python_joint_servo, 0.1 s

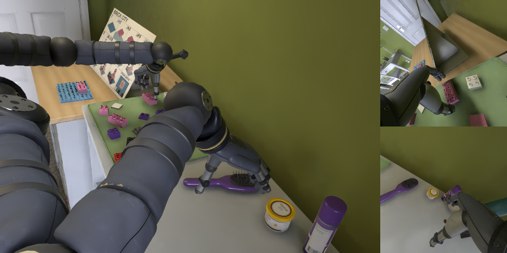R joints 67 109 -56 135 -108 73 -119, 370 -450 1051, 0 0 -100, 88 -48 0, 96, tips 15 -12 123, 21 106 124, 4 106 125, -13 107 122, -28 104 102. L joints 72 8 -69 53 31 -110 113, 666 161 896, 0 0 -100, -19 -98 0, 74, tips 15 -2 124, 24 -91 125, 6 -91 126, -10 -40 66, -22 -39 60. Torso joints 676. Base. Camera -37 -701 1492, 62 56 -56, 71 -70 9
right.servo_j([1.166, 1.909, -0.978, 2.352, -1.882, 1.274, -2.085])
right.gripper.move(0.096)
right.move_thumb(0.015, -0.012, 0.123)
right.move_index(0.021, 0.106, 0.124)
right.move_middle(0.004, 0.106, 0.125)
right.move_ring(-0.013, 0.107, 0.122)
right.move_little(-0.028, 0.104, 0.102)
left.servo_j([1.259, 0.138, -1.207, 0.926, 0.547, -1.923, 1.978])
left.gripper.move(0.074)
left.move_thumb(0.015, -0.002, 0.124)
left.move_index(0.024, -0.091, 0.125)
left.move_middle(0.006, -0.091, 0.126)
left.move_ring(-0.010, -0.040, 0.066)
left.move_little(-0.022, -0.039, 0.060)
torso.move(0.676)
base.move(0.000, 0.000, 0.000)

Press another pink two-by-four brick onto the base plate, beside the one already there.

left.servo_j([1.239, 0.132, -1.211, 0.909, 0.536, -1.899, 1.984])
left.move_little(-0.021, -0.039, 0.060)
